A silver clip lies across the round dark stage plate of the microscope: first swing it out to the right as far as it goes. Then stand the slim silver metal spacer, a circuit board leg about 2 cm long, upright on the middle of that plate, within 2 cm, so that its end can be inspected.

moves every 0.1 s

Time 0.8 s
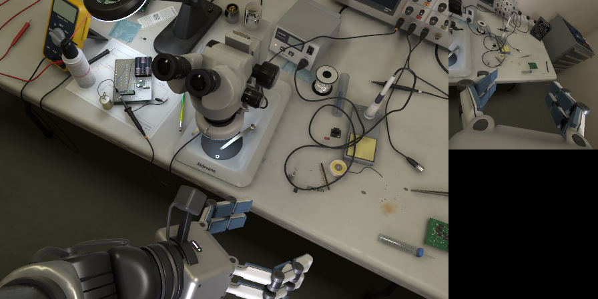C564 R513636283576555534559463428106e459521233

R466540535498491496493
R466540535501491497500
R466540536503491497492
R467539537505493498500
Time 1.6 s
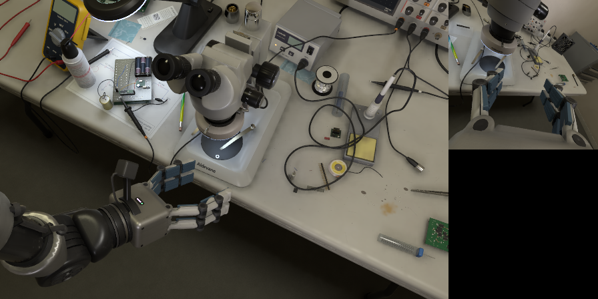C564 R489665312573544552566472431085e444554263

R479529550523505505494
R483525546523506506500
R488520538520505505500
R493511524514503504500
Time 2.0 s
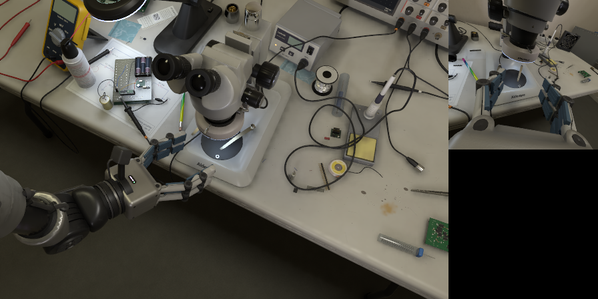C564 R483675329575534557562496421081e438573269

R497504511
hold
R500499501
hold
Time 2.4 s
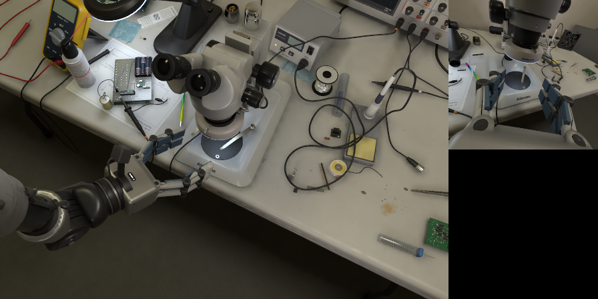C564 R483675330575533558562500421081e437576270

hold
R511504506500500500460
R523509512500500500460
R534513518500500500460
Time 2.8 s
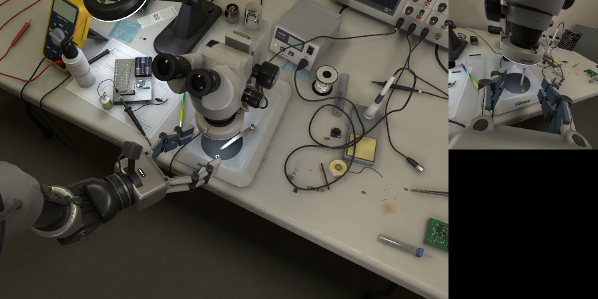C564 R488677333575533558561500421073e440577271

R537514521500500500460
R535512521
R531511517
R526508506500498500500
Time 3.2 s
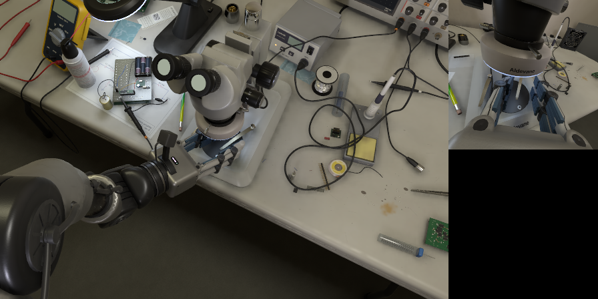C564 R501682341575532558561500421038e450585272

R523504494500496500500
R522502486500495500500
R521500486500494500500
R522500489500494500500
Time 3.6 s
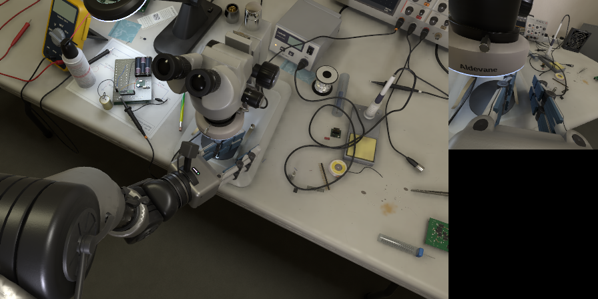C564 R509683336571532563567500425037e459584271

R523500492500494500500
R525500496500494500500
R526500500500494500500
R522500503500495500500
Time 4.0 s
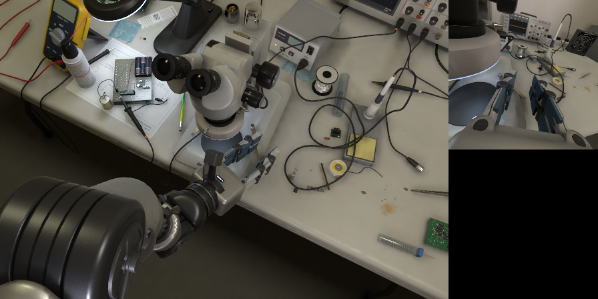C564 R518683335565532569572500431037e469583269

R517500504500496500500
R509500503
hold
hold
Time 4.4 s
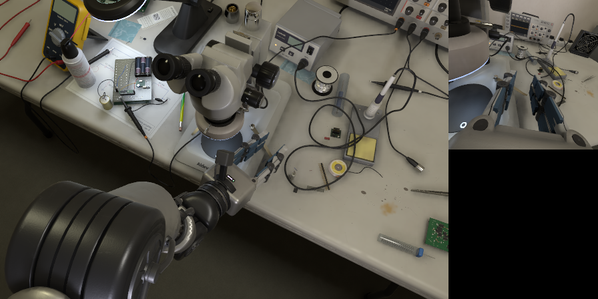C564 R521683336563533571575500434037e474583268

R500494493
R498490483500502500500
R504491471500505500500
R512497465500506500500
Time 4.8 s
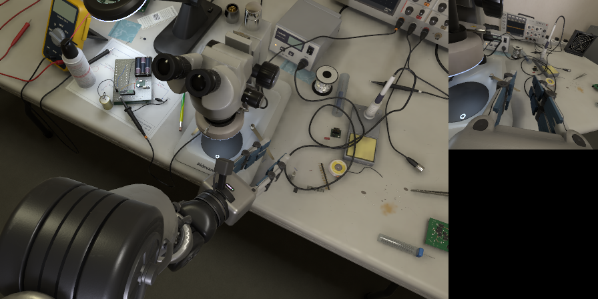C564 R522680328565533568572500431037e474579267

R517502467500506499500
R515503475500505499500
R509502485
R504501494500502500500
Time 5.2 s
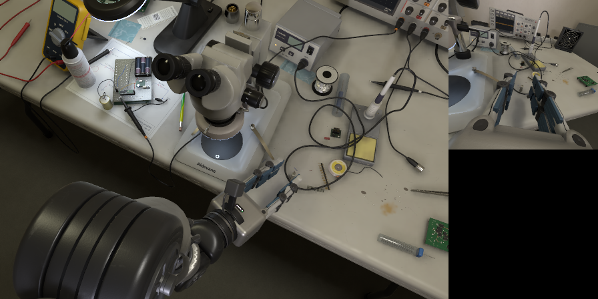C564 R527681320569532565569500427037e478579266

hold
hold
hold
R506505505500500500495
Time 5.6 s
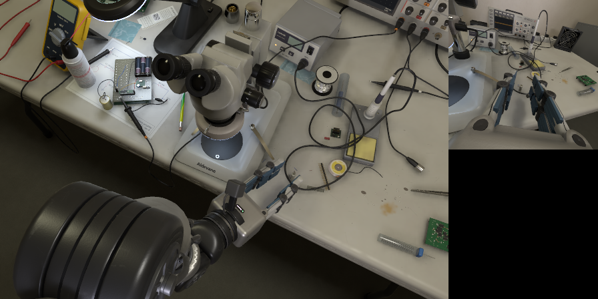C564 R527681320569532564568500427037e478579266

R511510509500500500491
R515513511
R513512511500500500497
R510509509
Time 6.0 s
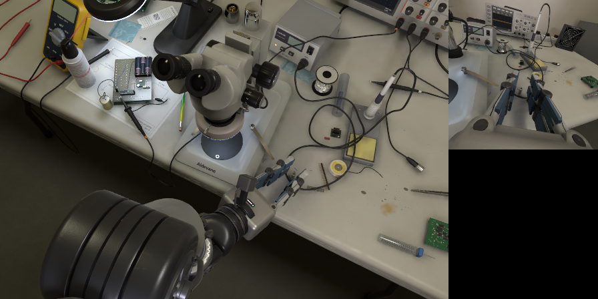C564 R532685324569532564568500427027e480584265

R507507507
R505504504
hold
hold
R500500500500500500474
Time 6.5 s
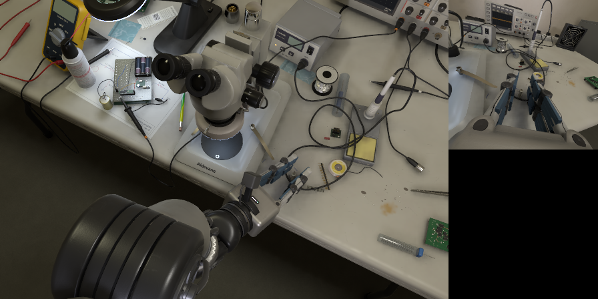C564 R534687326569532564568500427027e481586265

hold
hold
hold
hold
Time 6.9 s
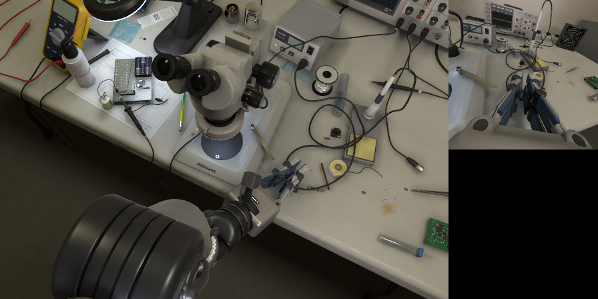C564 R534687326569532564568500427008e481586265

hold
R500499500
R500497500
R499494500
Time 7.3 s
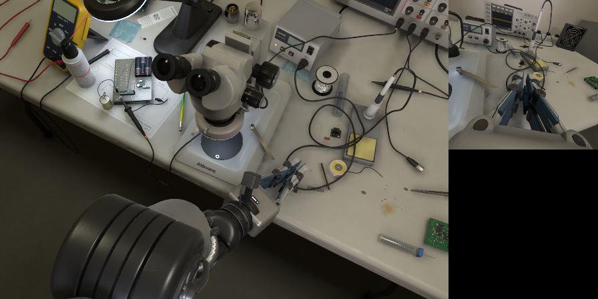C564 R534686326569532564568500427007e481586265

R499490499
R498486498
R498484498
R497485498
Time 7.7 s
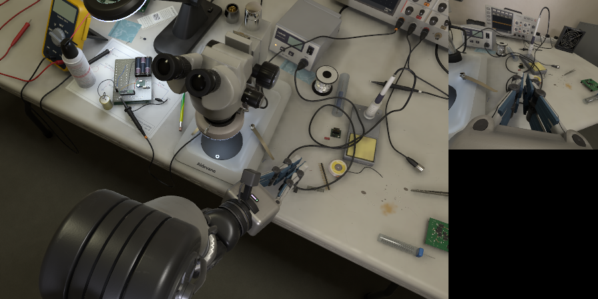C564 R533682325569532564568500427007e481581265

R498491498
R499496499
hold
hold
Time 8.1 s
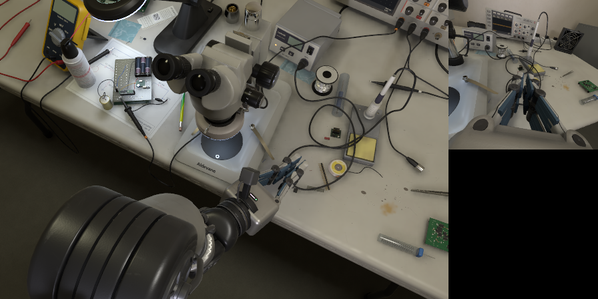C564 R533679324569532564568500427007e480579265

R490494498499499501500
R478490495498498501500
R461490498496496502500
R449497502495496503500
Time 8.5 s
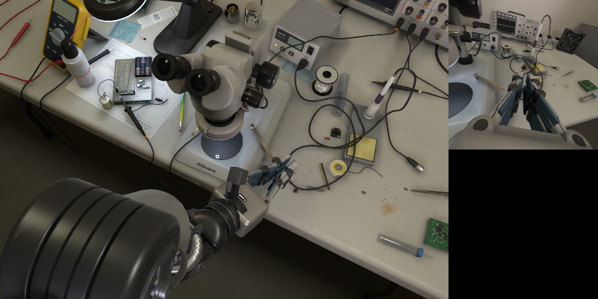C564 R525676323567535565570499429007e476574265

R442502506494496502500
R440503508496497501500
R443502514500497499500
R447500523503498498500
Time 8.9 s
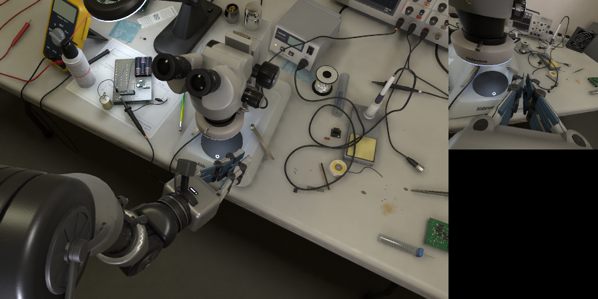C564 R503677326564539566573497432007e460571269

R462502533505499498500
R480503539506499499500
R501506536505499499500
R513508529
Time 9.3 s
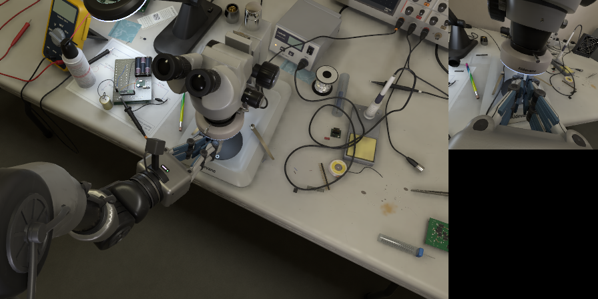C564 R493678340564533569574500432007e451578271

R515509518501499500500
R510509509
R504506503
hold
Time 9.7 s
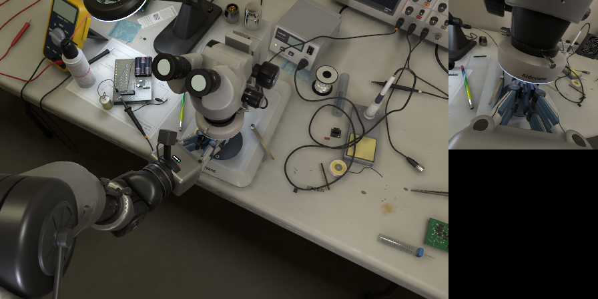C564 R497681345563532570574500433007e454583272

hold
R501501500500500500513
hold
hold
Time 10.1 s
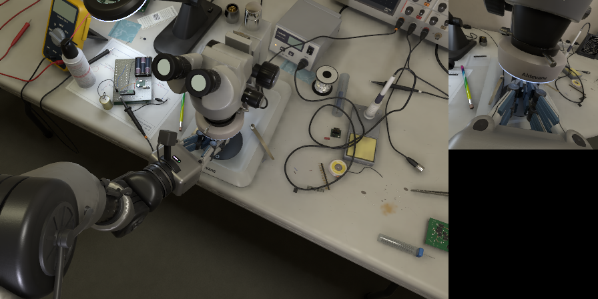C564 R497681345563532570574500433011e454583272

hold
hold
hold
R500500499500500500514
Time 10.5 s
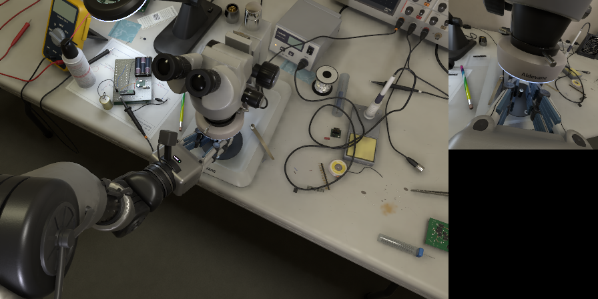C564 R497681345563532570574500433021e454583272

R498498497
R494497494499500500528
R487495487
R480494478499500501529
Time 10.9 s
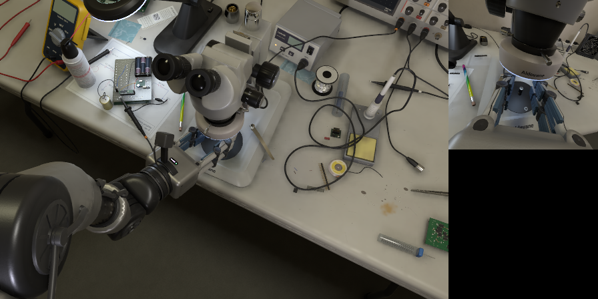C564 R495680342563533570574500433043e453581271

R473488470498500503500
R470483466496500504525
R469480467494500505500
R473481470494500505519
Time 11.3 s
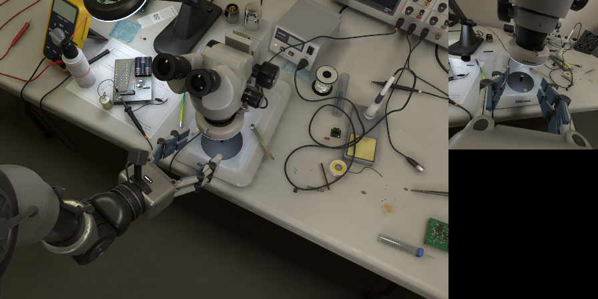C564 R484675330561539569575500433076e445570269

R479485477495501504500
R486491484496501503500
R493497492
R498499498499500501500
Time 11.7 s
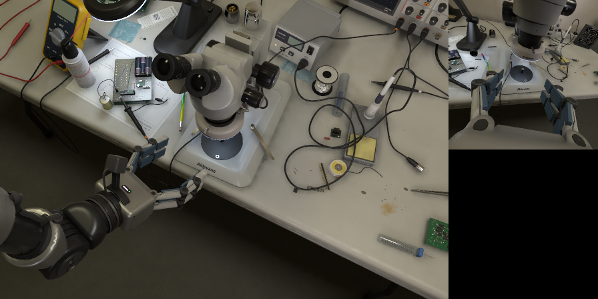C564 R478670323560545566574500433088e441561266

hold
hold
hold
hold
hold
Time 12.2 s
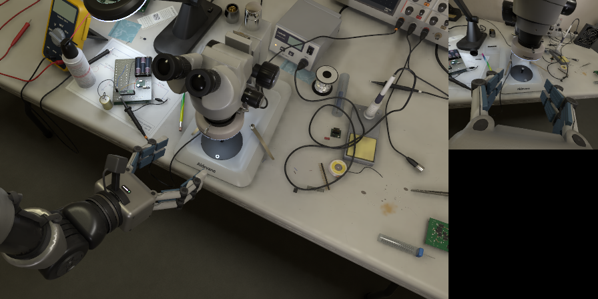C564 R478670323560545566574500433088e441561266

hold
hold
hold
hold
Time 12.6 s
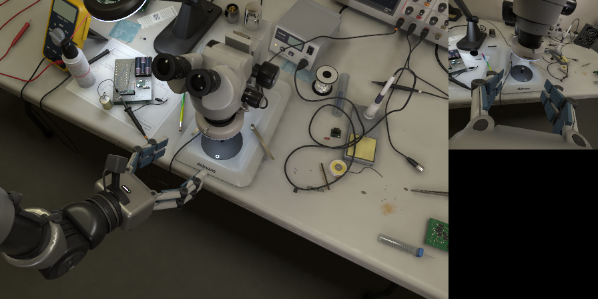C564 R478670323560545566574500433088e441561266

hold
hold
hold
hold
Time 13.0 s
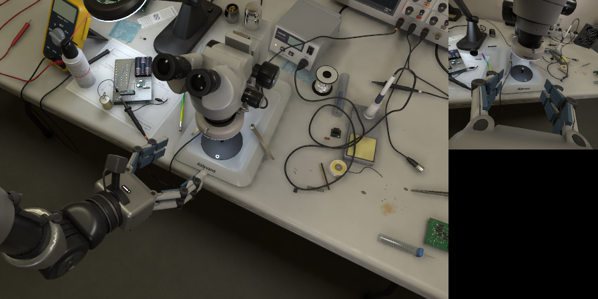C564 R478671323560545566574500433088e441561266

hold
hold
hold
hold
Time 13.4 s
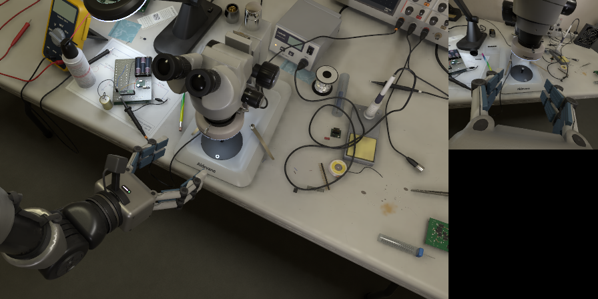C564 R478671323560545566574500433088e441561266

done
